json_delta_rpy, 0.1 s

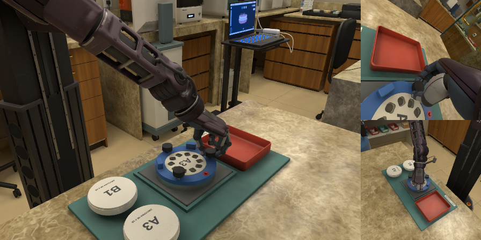R 548 -139 66, -1 0 -100, 86 51 -1, 16, tips 13 25 104, 20 54 105, 5 54 104, -8 35 47, -18 35 43. Base. Camera 699 -678 427, -34 82 -45, 92 39 0

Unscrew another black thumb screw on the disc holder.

{"arm": {"grip": 0.22, "thumb": {"thumb_x": 0.1, "thumb_y": -5.3, "thumb_z": 1.1}, "index": {"index_x": 0.1, "index_y": 3.6, "index_z": 0.5}, "middle": {"middle_x": 0.0, "middle_y": 3.0, "middle_z": 0.5}}}
